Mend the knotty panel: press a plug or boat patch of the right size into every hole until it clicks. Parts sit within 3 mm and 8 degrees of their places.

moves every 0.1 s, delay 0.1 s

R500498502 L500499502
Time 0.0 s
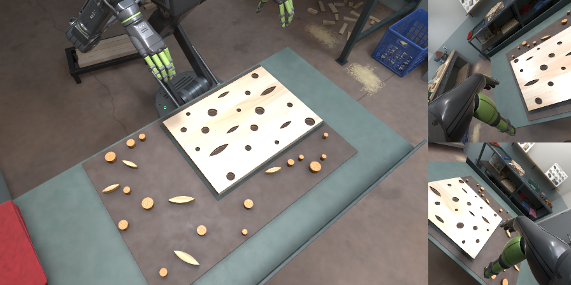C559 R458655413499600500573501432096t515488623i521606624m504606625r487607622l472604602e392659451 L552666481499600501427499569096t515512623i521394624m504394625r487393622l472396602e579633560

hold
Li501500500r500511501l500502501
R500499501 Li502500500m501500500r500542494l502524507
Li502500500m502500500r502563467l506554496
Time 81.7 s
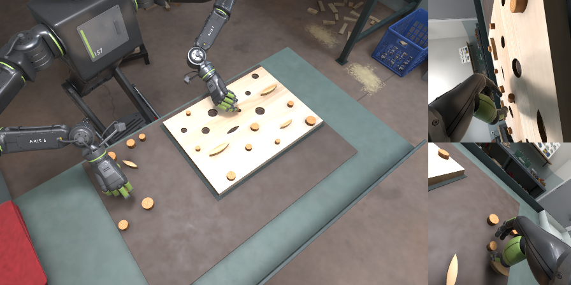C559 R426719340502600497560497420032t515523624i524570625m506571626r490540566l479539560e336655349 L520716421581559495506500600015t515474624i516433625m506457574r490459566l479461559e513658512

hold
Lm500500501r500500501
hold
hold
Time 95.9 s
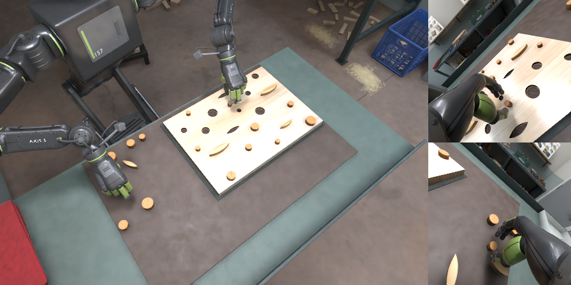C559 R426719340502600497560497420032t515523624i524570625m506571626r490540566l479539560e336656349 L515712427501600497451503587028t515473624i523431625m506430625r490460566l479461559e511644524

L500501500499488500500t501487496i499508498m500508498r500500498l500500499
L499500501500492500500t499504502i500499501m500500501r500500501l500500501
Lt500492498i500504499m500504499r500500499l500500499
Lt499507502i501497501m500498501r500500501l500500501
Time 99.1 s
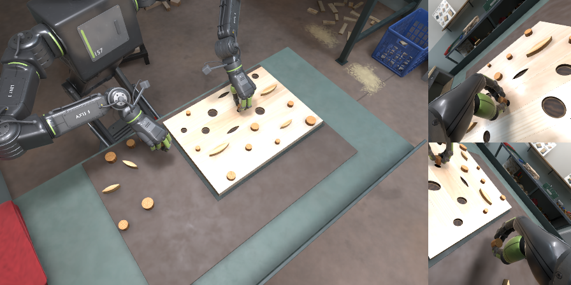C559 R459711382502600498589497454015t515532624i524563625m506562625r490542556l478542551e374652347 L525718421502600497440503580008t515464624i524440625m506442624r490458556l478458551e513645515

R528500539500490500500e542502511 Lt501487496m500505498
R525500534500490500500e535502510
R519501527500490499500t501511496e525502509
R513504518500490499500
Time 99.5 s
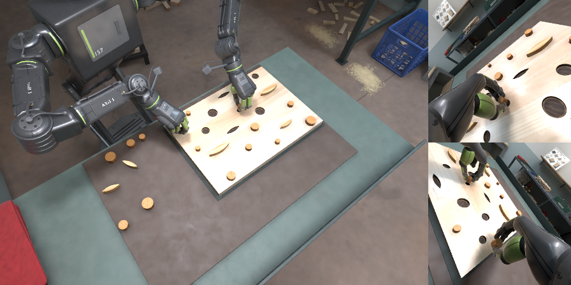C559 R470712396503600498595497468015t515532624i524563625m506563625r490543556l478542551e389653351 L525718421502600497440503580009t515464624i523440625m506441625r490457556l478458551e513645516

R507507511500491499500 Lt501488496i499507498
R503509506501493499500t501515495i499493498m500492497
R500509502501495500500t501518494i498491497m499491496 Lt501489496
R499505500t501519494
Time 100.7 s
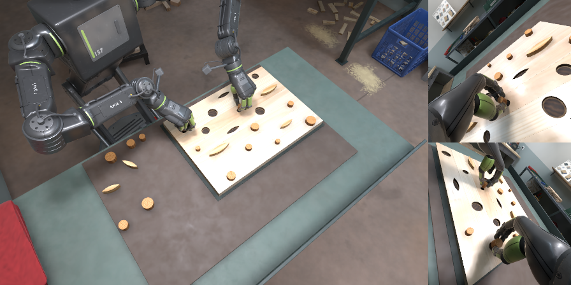C559 R472716398503600500597497477015t515533624i524563625m506562625r490543556l478542551e391656352 L525718421502600497440503580008t515464623i523440625m506442624r490457556l478458551e513645516

Rt501510497i499495498m500495498
R498499500 Lt502484494
Rt501512497i499494499m500494498 L498498499t502485495i499509497
Rt501513496i498493498 Lt501486496m500506498
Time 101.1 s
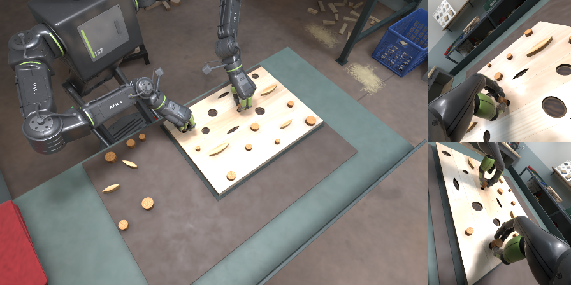C559 R471716398503600500597497477015t515532624i524563625m506562625r490543556l478542551e391656352 L525718421502600497440503580008t515464623i523440625m506442624r490457556l478458551e513645515

Rt501514496m500493497 Lt501487496i499508497
Rt501513496 Lt501488496m500505498
Rt501512497m500493498 Lt501490497i498506498m500504498
R498501500t501511497m500494498 Lt501493498i499504499m500503499
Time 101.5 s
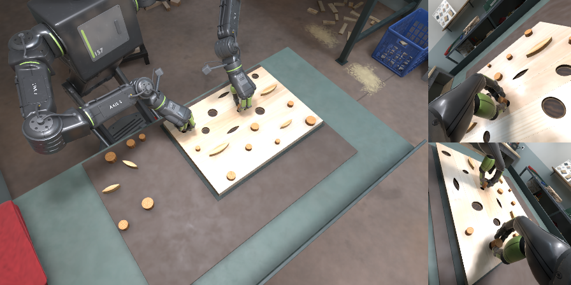C559 R471716398503600500597497477015t515532624i523563625m506562625r490543556l478542551e391656352 L524718421502600497440503580009t515464624i524440625m506441625r490457556l478458551e513645515

R497503500i500494499
R498505499t501511497i500495499m501495498 Lt501494498m500502499
R499504498t501510497
R499504499t500508498i499496499m500496499 Lt500495498
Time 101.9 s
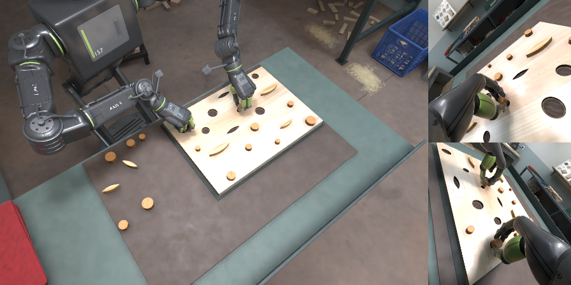C559 R471719398503600500597497477015t515532624i524562625m506562625r490543556l478542551e390657352 L524718421502600497440503580010t515465624i524440625m506441625r490457556l478458551e513645515

R499504500t500506498i499497499m500497499 Lt500494498
R499504500t500503499i500499499m500498499 Lt501491498i499505498m500503499
R499502500t500501500i500499500m500499500 Lt501489497i498506498m500504499
Rt500498500i500502500m500502500 L498500501m500504498
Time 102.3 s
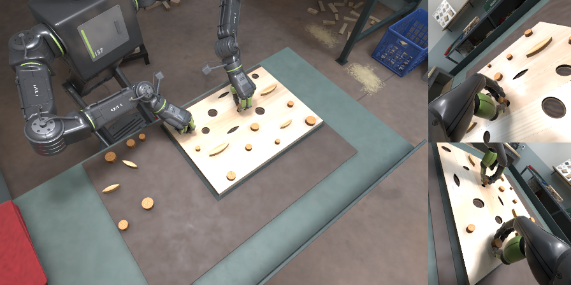C559 R471720398503600500597497477017t515531624i524563625m506563625r490543556l478542551e390658352 L524718421502600497440503580009t515465624i524440625m506441625r490457556l478458551e513645515

Rt500496500i500504500m500504500 L496503501498500500500
R499493500499500499500t500493500i500506500m500506499r500499502l500499501 L497505501497500501500t501491497i499506498
R500482500499500497500t500492500r500497503l501497503 L500504501t501492497m500503499
R505481499499500495500t500496500m500502500r500498506l500499504e499491499 L501503500499500500500
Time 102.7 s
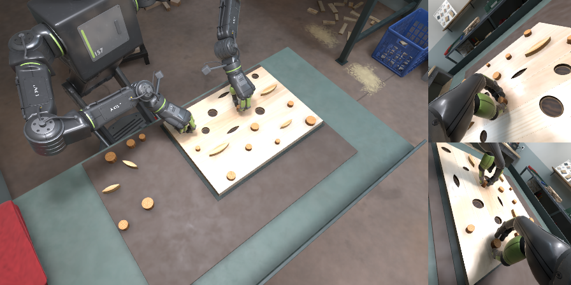C559 R472717398505600499597495477029t515525624i524569625m506569625r490541558l478540552e390657351 L524720421501600495439505579009t515465624i523440625m506441624r490457556l478458551e513647517

R512491497499500495500t500499500r500499504l500499503e503497501 L499504500t501491497
R513502496499500496500r500500503l500499505e506504503 L498503500t501495499i500503499m500502499
R507509498r500500502l501499504 L498502499t500500501i499500500m500500499
R500512500t500501500r500500502l501500504 Lt500502500i500498500m500498500
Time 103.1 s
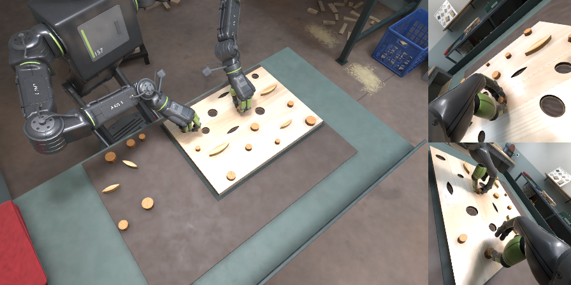C559 R477716396510599497597489477031t514523624i524570625m506569625r490540563l478539558e391657352 L524721421501600494440505579010t515465624i523439625m506441624r490457556l478458551e513648516

R498516501r500500502 L498498500t500504500i500496500m500496500
R498517499t501501501r500500502 L500493499500500499500t500504499i500496500m500496500
R498517497t502501501r500500502 L502484498500500498500t500503500m500497500
R499510497t503500502 L504483495499500497500t500502500i500499500m500498500r500502502l500501501
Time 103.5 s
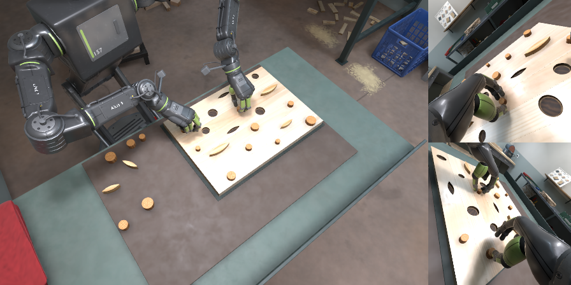C559 R476716397510599498597489477029t513525623i524570625m506569625r490540565l479539560e391658352 L524718421502600494440506579019t514470624i523435625m506436624r490457556l478458551e513647517

R499500498t503500502 L509492489499500497500t500502501m500498501r500502506l501502505
R496493495499502499500t503499502 L510503489499500498500r500500505l500501503
R488491489500505499500t503498501 L504509494r500500503l501502504
R476491481500509499500t500501500i499498500m500498500e477495491 L499510499t501501500r500500502l501502503
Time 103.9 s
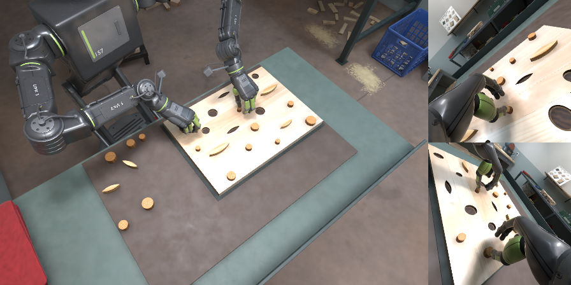C559 R474715394509600497596490473029t516525625i524570625m506569625r490540566l479539560e389657351 L528717417505600492440510579022t514472625i523435625m506435625r490459561l478460555e513647514

R466494474500511500500t499502499e468495489 L498515501r500500502
R462498468500512501500e462495489 L499517501r500500502l500500502
R462500465501513501500i500499500 L499516502r500500502
R464499465501513501500t499500500 Lt502502501
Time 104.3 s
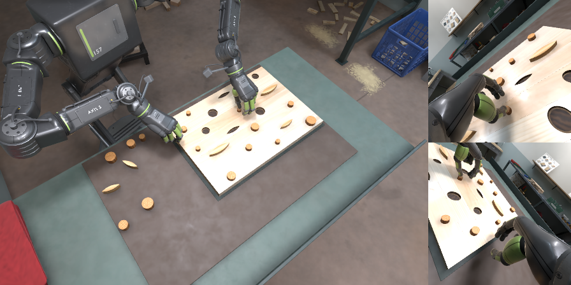C559 R458713381509600496590490457026t516527624i523568625m506567625r490540566l479539560e372655346 L527718417506599492440510579020t513470623i523435625m506435625r490459564l479461558e513648513

R464500464501513502500 L501515503r500501501
R472500474501510502500 Lt503504502
R487500488 L501515503t504504502
Lt504505502
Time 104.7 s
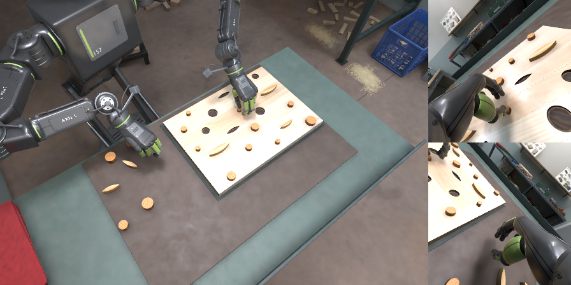C559 R445713371507600496583492444026t515526625i523567625m506567625r490540566l479539560e358655345 L527718417506600492440510579020t513470623i523435625m506435625r490460565l479461559e513648514

hold
Lt504506502
Lt504506502
hold
R503501499 Lt504507502
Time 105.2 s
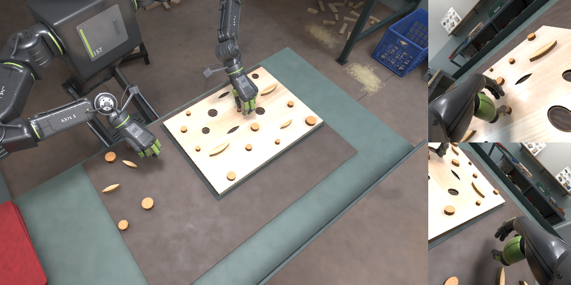C559 R446713371506600496583492444026t515526625i523567625m506567625r490540566l479539560e358655345 L527718417506600492440510579021t514470624i523435625m506435625r490460565l479461559e513648514

R504501499 Lt505507502
hold
Lt505508502
R501500499 Lt505508503
hold
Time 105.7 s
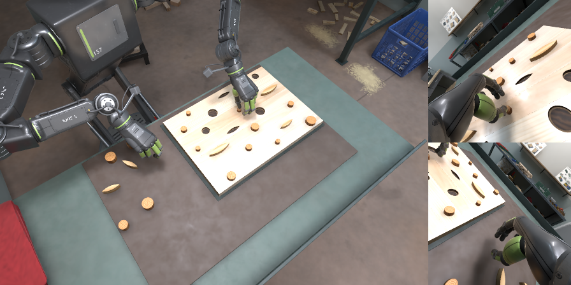C559 R446713371506600496583492445026t515526625i523567625m506567625r490540566l479539560e359655345 L527718417506599492440510579021t515471624i523435625m506435625r490460565l479461559e513647514

R491500490500504500500e489496500 L499509502
R475500476500509501500 L499498502t505508502
R464500468500512501500 L492493499501501500500t504509501e500495500
R460500466501513500500 L480491495500503499500t502505500e500493496
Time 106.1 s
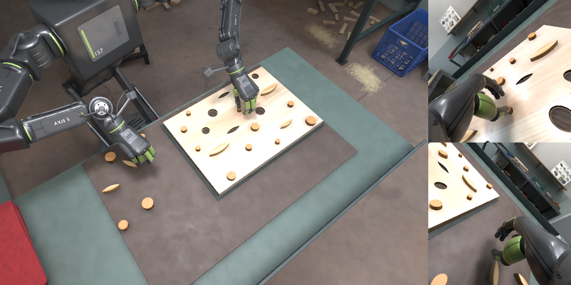C559 R435713360505600495574493433026t515526625i524567625m506567625r490540566l479539560e347654346 L525716416505600493441508580029t519478626i523435625m506435625r490460565l479461559e513646514

R459500467501512500500 L467492491500504499500t497505499i500491500m500491500r500500501l500500501e500495490
R459500468501512501500 L457496489500505500500t496503498e501499486
R465499471500513501500 L452496485500506500500t497501499e501498478
R473500476500513501500 L451498484501506501500
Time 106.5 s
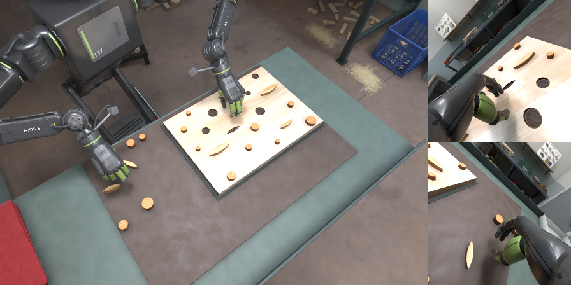C559 R418714346503600496560494420026t515527625i524567625m506567625r490540566l479539560e329654352 L506714411505600493448508585040t516481625i523426625m506426625r490460566l478461560e513645507

R480504482501513501500 L450500485501506501500
R487507488501512501500 L450499486500506501500t499500500
R492510494500510501500 L450498486500507501500e497499467
R496511498500508501500 L451499485501507500500e495497463
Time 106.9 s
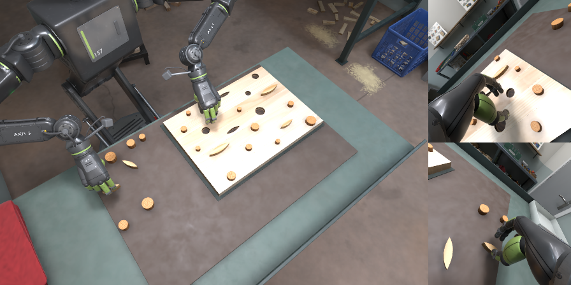C559 R413717342502600497547496412026t515527625i524567625m506567625r490540566l479539560e326655353 L486714405503600493455507589040t515481625i523426625m506426625r490460566l478461560e513645494

R499508500 L451499485501506500500e492498460
R500504501500501500500 L450500486501506501500e489502459
L449498485500506501500e488502460
L450500486500506500500e484503458
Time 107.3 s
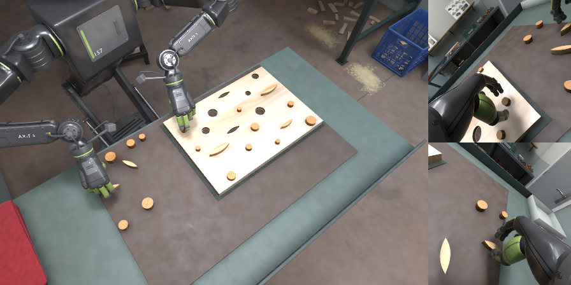C559 R413720341502600497544496410026t515527625i524567625m506567625r490540566l479539560e327656353 L461714398502600495465506593040t515481625i523426625m506426625r490460566l478461560e508645476

L451500486501506500500e482503459
R500498502 L451500485501506501500e479502460
L450500485500506501500e476503461
L451500486500506500500e472504462
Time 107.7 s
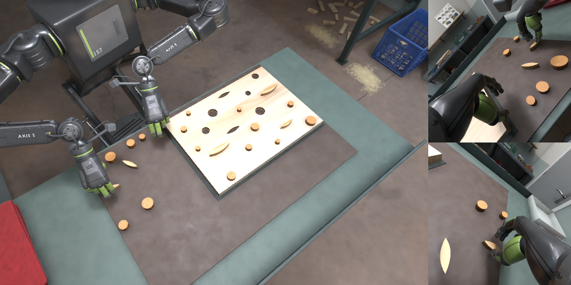C559 R413720341502600497544497410026t515527625i524567625m506567625r490540566l479539560e327655352 L442714392501600496472504596040t515481625i523426625m506426625r490460566l478461560e498646458

L456500488501506500500e474503468
L463500490501507501500e478503476
L474502493500507501500
L483506496500506500500e492511491
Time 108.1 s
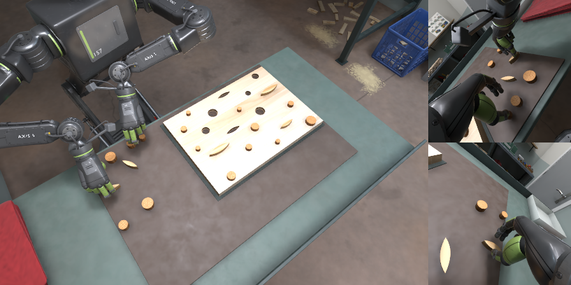C559 R413720341502600497544497410026t515527625i524567625m506567625r490540566l479539560e327656352 L425715387500600497482503598040t515481625i523426625m506426625r490460566l478461560e488648447

L491510498500505500500e496519495
L495512500500504500500e500519499
L498508500e499513499
L499504501
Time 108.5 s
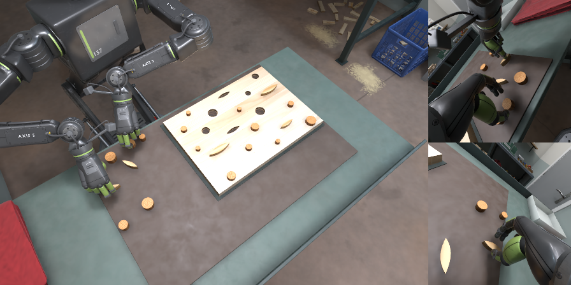C559 R413720341501600497544497410026t515527625i524567625m506567625r490540566l479539560e327656352 L423720386500600498488503599040t515481625i523426625m506426625r490460566l478461560e487655446

hold
hold
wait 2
L501499502
R499498503
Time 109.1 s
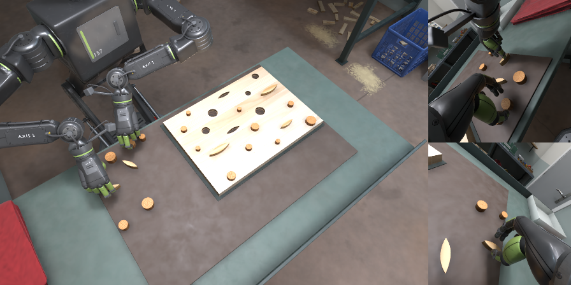C559 R413719341502600497544496410026t515527625i524567625m506567625r490540566l479539560e327656352 L423720386500600497488503599040t515481625i523426625m506426625r490460566l478461560e488655446

L501499502
hold
hold
R499504502 L500504501500500501500
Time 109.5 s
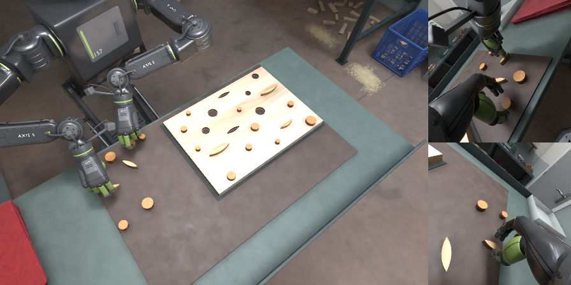C559 R413719342502600497544496410026t515527625i524567625m506567625r490540566l479539560e327656353 L423720386500600497488503599040t515481625i523426625m506426625r490460566l478461560e488655446

R498509502 L500510501
R499511502 L500512501
R500510502t500501500 L500510502t500499500
R500507502t501508498i500496499m500497499r500500499l500500499 L500507502t501491499i500503500m500504499r500500499l501499499
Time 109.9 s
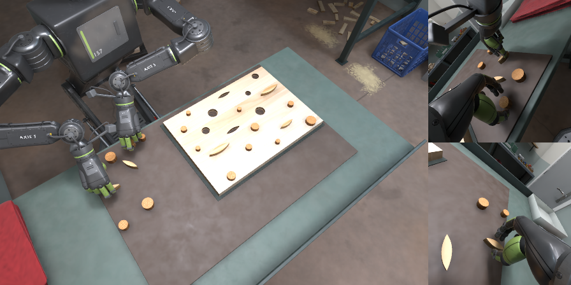C559 R413724342502600497544496410025t515527625i524567625m506567625r490540566l479539560e328657352 L423725386499600497488502599040t515481625i523426625m506426625r490460566l478461560e488659446

R500504501t500505500i500495500m500496500r499500500l500500499 L500504501t500494500i500504500m500505500r500499500l501500500
R500502501t500504500m500496500l500499500 L500502501t500495500i500504500m500505500r500500501
Ri500497501m500496501r500500501l500500501 Lt500497500i500504500m500504500r500500501
Rt500503500i500496500m500496500 Lt500498500i500504500m500504500
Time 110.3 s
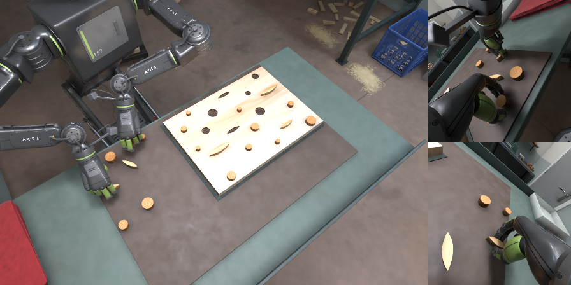C559 R412726342502600497544496410015t515532624i524563625m506563625r490540566l479539560e328658352 L423727386499600497488502599028t515474625i523430625m506431625r490460566l479461560e488660446

R500497502t501511497i499494498m500495498r500500499l500501499 L500497501t500492498m500504499r500500499
R500493502t502523491i498488495m499490495r500500497l501500497 L500493501t502478493i499509497m500509496r500500497l500500498
R500487501t503526489i498488495m499489494l501500497 L500488502t503469488i499514495m499513494
R501480502t503523490m499489495r500500497l501500497 L502481503500498500500t502475491i499512496m499512495r500500497l501500497e501486500
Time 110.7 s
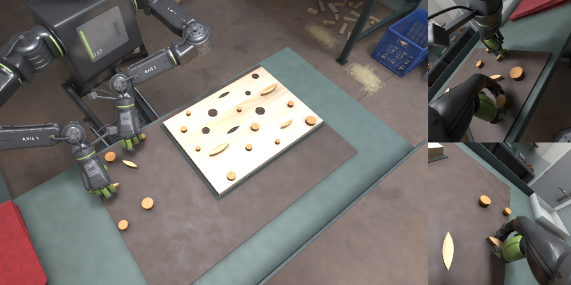C559 R413723342502600497544496410009t515536623i523560625m506560624r490540564l479539557e327657352 L423724386499600497487503599022t516470624i524433625m506433624r490460564l479461558e488658447

R504474504t503524490i498487495r500500497 L504475504500496500500t502477492m500512496r500500497e503482501
R513474508500499501500t502523490r500500497l500500498 L512474510500495500500t502479493i498511497m500510497r500500497l501499497
R523479514500498501500t502522491i498488496r500500497l500500498e525492490 L521479516500495500500t501481494i498510498m500509498r500500497
R535486520500498500500t502521492m500490496l500501498e539493486 L532486523500494500500t501484495i498508498m500507497r500500497l500500498
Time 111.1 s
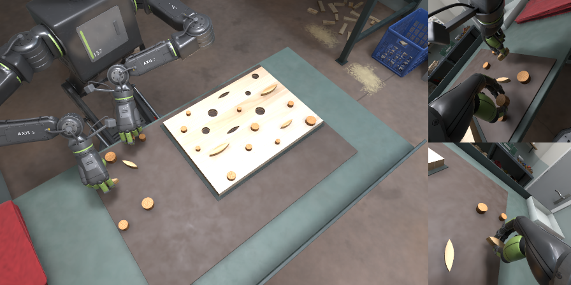C559 R416714344501600497545497411008t515536623i523560625m505560624r490540561l479539555e333654350 L427715389500600497482502598022t516470624i524433625m506434625r490460561l479461555e492651451

R543493524500498500500t502519492i499489496m500491496r500501497l500501498e550496487 L540493528500494500500t501487496i498507498m501506497r500499497l500500498
R544497526t502518493l500501498e555499490 L543497531500494500500t500490497i499506499m501505498l500500498
R545497526500498500500t502517494i499490497m500492497l500501498e555500494 L543497531500494500500t500491498m500504499r500499498l500499498
R544498526t502516494i498491497r500501499e555500499 L542498531500494500500t500489497m500505498
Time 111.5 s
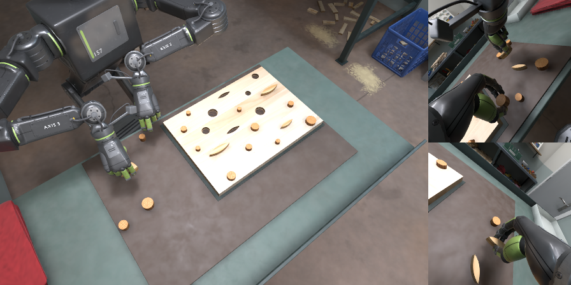C559 R437711355501600497548497412009t515536623i524560625m506560625r490541557l478541552e356653345 L447712402499600497471503596023t515471624i524432625m506433625r490459557l479460552e505649468

R544498526500498499500i498492497l500501499e554499503 L542499530500494500500m500506498r499499499l500499499
R544498526t501515495m500493497r499501499 L542499530501494499500t501489497l500499499
R545499526499498500500t501514495r499501499 L543498531501494499500t501490498m500505499r500499499
R544500526499498500500r500501499 L543499531500494500500r500498499l500499500e508497556
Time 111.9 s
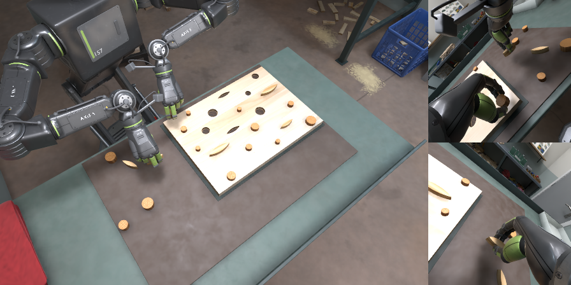C559 R455711365501600497549497413009t515536624i523560625m506560625r490542556l478542551e380653348 L464712413500600497464503593023t515471624i524433625m506434625r490458557l478459551e512648491

R544499526500498499500t502515495r500501499 L542499530500494500500
R544499526500498499500t502516494e545501520 L542499530500494500500t501491498i499504499m500504499
R543499525500498500500m499492496e542500522 L542499530500494500500t500493498i499503499m500503499
R543499525e540502525 L541499530501494499500t500495499m501502499
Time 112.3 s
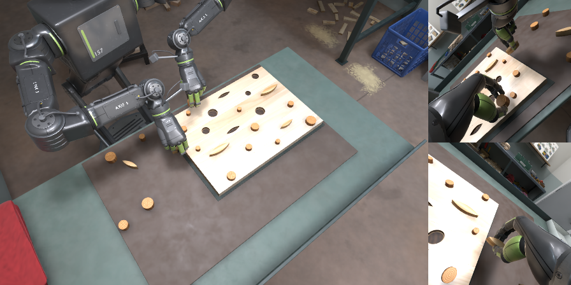C559 R475711376501600497552497415009t515536624i523560625m507560625r490543556l478542551e401654357 L483712426500600497455503589023t515471624i524432625m506434625r490457556l478458551e513648517

R543500525500498499500i499491497e539502528 L542499529501494499500t500496499i499503499r500501501
R543500524t502518494 L542499528500494500500t500495499l501501501
R543499524500498499500 L541500529500494500500t500493498i499504499m500503499
R543499524500498499500 L541499529500494499500t501491498i499505499m500504499
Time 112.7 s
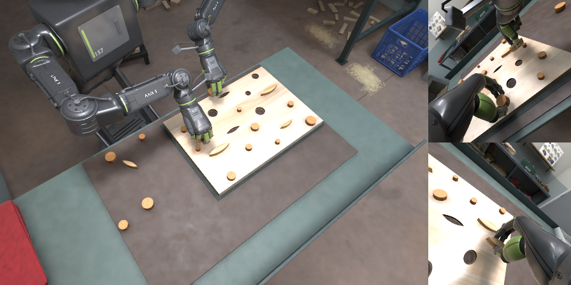C559 R498712388501600498554498416009t515536624i524560625m506560625r490543556l478542551e418655370 L505712441501600497446503584024t515472624i524432625m506433625r490458557l478459552e507650537

R542499523499498499500i498491497e532512541 L542499529500494499500t501490498r500499499l500499499
R536499520499498499500t502516494e524512537 L542499529500494500500t501489497m500505498
R528500516500498499500t501515494i498492497m500493497e519506532 L541499529500494500500t501490497
R519504510 L541499529500494499500t501491498m500504499
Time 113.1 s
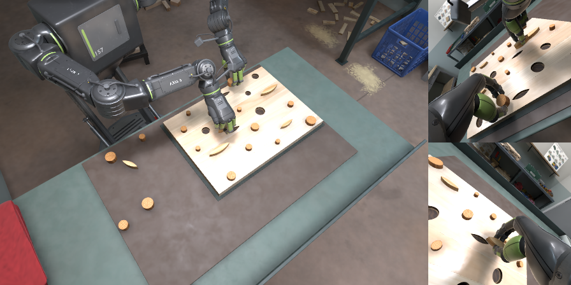C559 R514712397500600498557498418009t515536624i523560625m506560625r490543556l478542551e429659386 L525713454501600497439503579023t516471624i524432625m506434625r490457556l478458551e500652550

R511506506500499499500t501514495 L540499528500494499500t500492498
R505509502500498499500t502517494i499491497m499492497 L534500524501494500500t500491498
R501509501t502518493i499490497 L527500519501494500500
R499505500t502519493m499491496 L518503513500494499500
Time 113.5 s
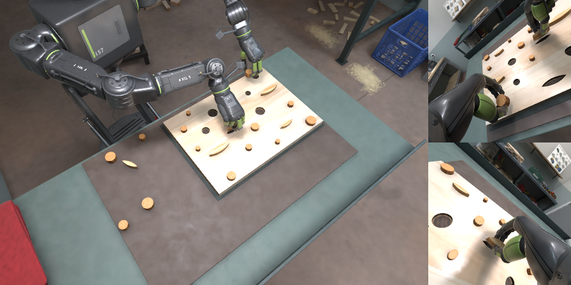C559 R518716399501600498558498419009t515536624i524560625m506560625r490543556l478542551e431662391 L539713463501600498433502574023t515471624i524432625m506433625r490457556l478458551e497653554

Rt502518493 L511506508500494499500
Rm500492496 L506508505500495500500t501492498
R498499499t502517494i498491497 L501509502500497500500t501493498
Rt502516494m500493497 L499505500
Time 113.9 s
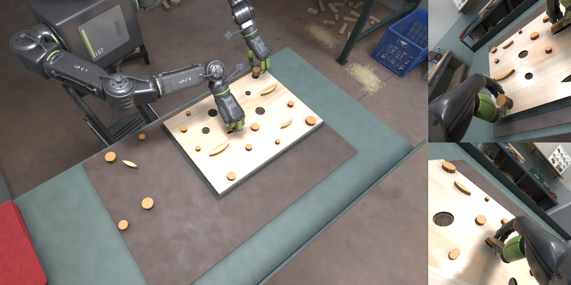C559 R518717399501600498558498419009t515536624i524560625m506560625r490543556l478542551e431662391 L544717467502600498427503568023t516471624i524432625m506434625r490457556l478458551e497653554

Ri498492497 Li499504499m500503499
Lt500491498i499505499m500503499
Lt500490498m500504499
Lt500490497m500504498
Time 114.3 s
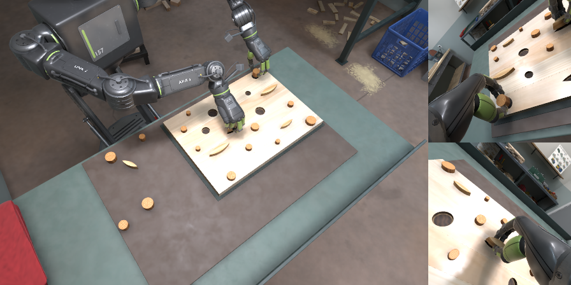C559 R518717399501600498558498419009t515536624i523560625m506560625r490543556l478542551e431662391 L544717467502600498427503568023t516471624i524432625m506434625r490457556l478458551e497653554

hold
Lt501491498
Lt501490498
Lt501487497i499507498m500506498
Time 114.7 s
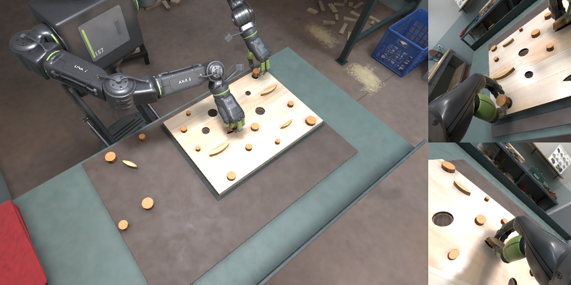C559 R518717399501600498558498419009t515536624i523560625m506560625r490543556l478542551e431662391 L544717467502600498427503568023t516471624i524432625m506434625r490457556l478458551e497653554

hold
L498499500t501489497
R497498499 L497499499t500490498i499506499m500504499
hold
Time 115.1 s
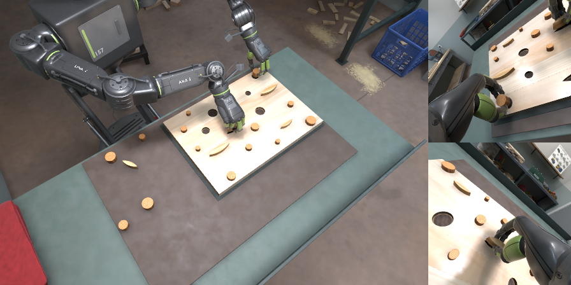C559 R518717399501600498558498419009t515536624i523560625m506560625r490543556l478542551e431662390 L544718467502600498427503568023t516471624i524433625m506434625r490457556l478458551e497653554

Lt500491498i499505499
Lt501493498i499504499m500503499
L499498500t501495498i499503499m500502499
L499499500t501497499i499502499m501501500r500501501l501501501
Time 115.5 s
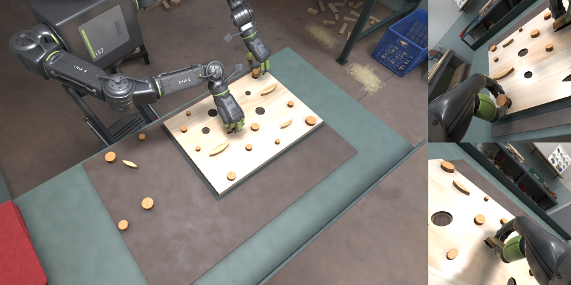C559 R518717399501600498558498419009t515536624i523560625m506560625r490543556l478542551e431662390 L544718466502600498427503568023t515471624i524432625m506433625r490457556l478458551e497653554

L498502500498500501500t500495499i499503499m501502500r500501502l501501502
L498504501498500502500t500491498i499505499m500504499
L500504501t501485496i499508498m500507497
L500503500r500499499l500499499
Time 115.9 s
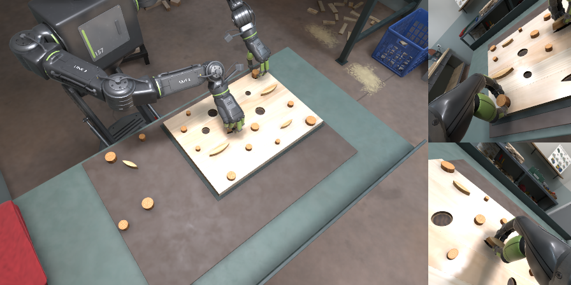C559 R518717399501600498558498419009t515536624i523560625m506560625r490543556l478542551e431662390 L544719467500600496427502568024t515472624i523433625m506433625r490458558l479459553e497654554

L499503499m500507498
L498503500t500492498i499504499m500504499r500500499
L498502500t500499500i499500500m500501500r500501501l500501501
R498500500500501500500 Lt500502500i500498500m500498500
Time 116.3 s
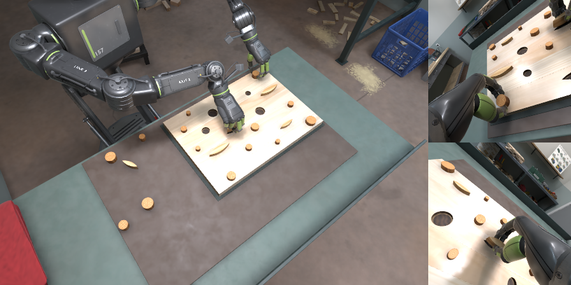C559 R518717399501600498558498419009t515536624i523560625m506560625r490543556l478542551e431662390 L544721467500600496427502568024t515472624i523433625m507434625r490457557l478458552e497654554

R498502500500502500500 Lt500504500i500496500m500496500
R498504500500502500500 L499493500499500499500t500506500i500494500m500494500r500500502l500500501
R498504498 L500482499499500497500i500496500r500501504l501501504
R498504498 L503480496499500496500i500499500r500501505
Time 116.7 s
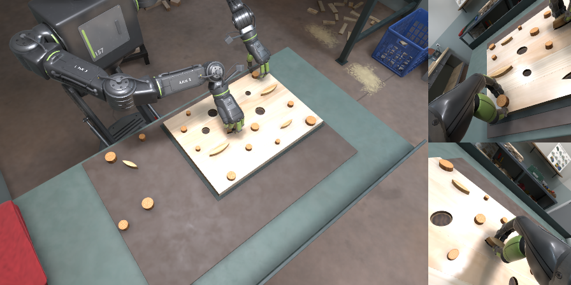C559 R518719399501600498556498417009t515536624i523560625m506560625r490543556l478542551e431663391 L544718466502600495427505568036t515478624i523427625m507428625r490459560l478460554e497654555

R498504499 L510490489498500495500r500501505l500500503e506496492
R498504500t500509497i500495498m500496498 L512501487498500496500r500501503l500500502e509496488
Rt500501500i500499500m500499500 L507509492l500500502e507499491
R498501500t500498500i500502500m500502500 L501512498r500500501e503502496
